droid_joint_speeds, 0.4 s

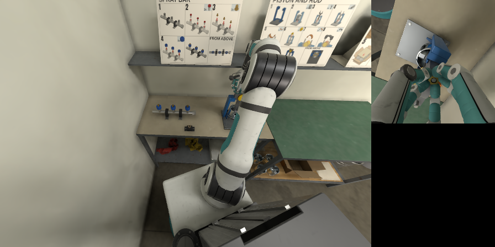R joints 40 28 79 0 73 8, 520 -384 260, 0 0 -100, 67 -75 0, 16, tips 0 -15 147, 13 -9 146, 16 5 146, -6 15 147, -14 -2 146. Torso joints 613. Base. Camera 12 160 771, 57 -20 -80, -33 -94 0

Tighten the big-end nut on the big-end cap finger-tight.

[0.00, 0.00, -0.01, 0.00, 0.01, -0.02, 0.85, 0.000, -0.016, -0.001, 0.017, 0.000, -0.001, 0.006, 0.018, -0.001, -0.012, 0.009, -0.002, -0.014, -0.006, -0.001, 0.000, 0.000, 0.000, 0.000]
